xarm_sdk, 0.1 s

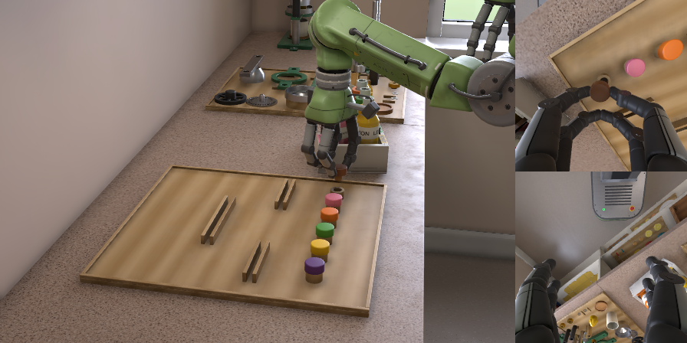R 356 -156 219, 0 0 -100, 0 100 0, 126, tips 18 -74 147, 18 74 147, -18 74 147, -18 -74 147. L 414 257 62, 0 0 -100, -14 99 0, 20, tips 19 16 145, 18 -20 146, -18 -4 140, -18 4 140. Base. Camera -437 1155 591, 70 -60 -40, -65 -76 0
right.set_servo_cartesian([356.0, -155.9, 219.3, -180.0, -0.1, 180.0])
right.set_gripper_position(850)
right.move_thumb(18.4, -73.8, 146.7)
right.move_index(18.4, 73.6, 146.7)
right.move_middle(-18.4, 73.6, 146.7)
right.move_ring(-18.4, -73.6, 146.7)
left.set_servo_cartesian([413.9, 256.6, 62.5, -179.8, 0.1, -172.2])
left.set_gripper_position(137)
left.move_thumb(18.8, 16.3, 144.7)
left.move_index(18.4, -20.0, 145.6)
left.move_middle(-18.4, -4.4, 140.3)
left.move_ring(-18.4, 4.3, 140.0)
base.move(0.0, 0.0, 0.0)

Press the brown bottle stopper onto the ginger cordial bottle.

right.set_servo_cartesian([356.0, -156.2, 219.3, -180.0, 0.0, 180.0])
left.set_servo_cartesian([436.2, 235.5, 102.9, -179.8, 0.0, -169.7])
left.set_gripper_position(38)
left.move_thumb(18.6, -25.4, 115.0)
left.move_index(18.4, 38.0, 93.6)
left.move_middle(-18.4, 37.5, 101.2)
left.move_ring(-18.4, -37.5, 101.2)
base.move(0.0, -0.1, 0.0)
